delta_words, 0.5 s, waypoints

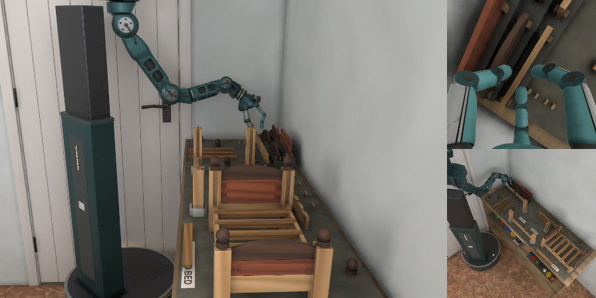R 160 480 1872, 34 91 -22, -94 33 -9, 33, tips 0 -25 152, 22 12 152, -21 12 152. Base. Camera 580, 1 30 95, 100 -2 0

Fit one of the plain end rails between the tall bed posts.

R down 37 away 1 tipaway 0 close 9t500506500i496498500m504498500 B500500500
